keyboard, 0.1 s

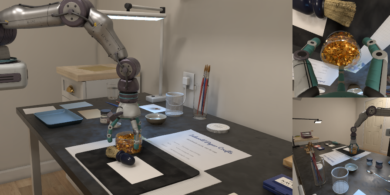R -52 354 942, 0 100 0, -47 0 88, 102, tips 0 -57 124, 50 29 124, -50 29 124. Camera 397, 0 22 97, 100 -1 0

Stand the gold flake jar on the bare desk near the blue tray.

> x8 thumb 0 3 1 index -4 -2 1 middle 4 -2 1
